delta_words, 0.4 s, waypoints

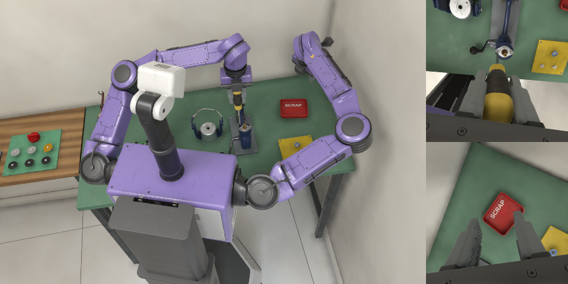R 242 1054 1021, 13 93 33, 67 17 -72, 44. L -12 975 855, 0 100 0, 100 0 2, 30. Base. Camera 1281, -8 82 57, 100 9 0

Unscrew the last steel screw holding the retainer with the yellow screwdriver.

R right 0 L right 2 up 1 cw 56 close 29 B500500500
